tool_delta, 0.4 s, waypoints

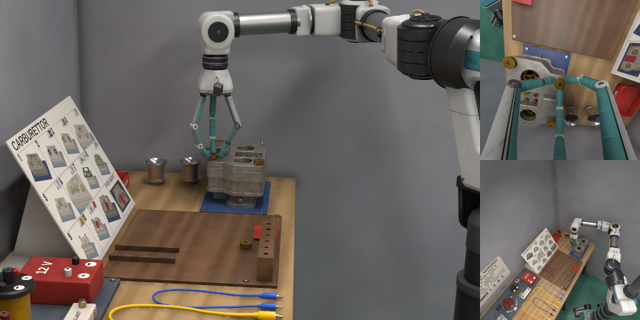R -51 519 1831, 0 100 0, -92 0 39, 23, tips 0 -18 200, 15 9 200, -16 8 200. Base. Camera 644, 1 28 96, 100 -2 0

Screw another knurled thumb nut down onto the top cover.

R501500502500500463482t500509497i489494496m513494496 B500500500
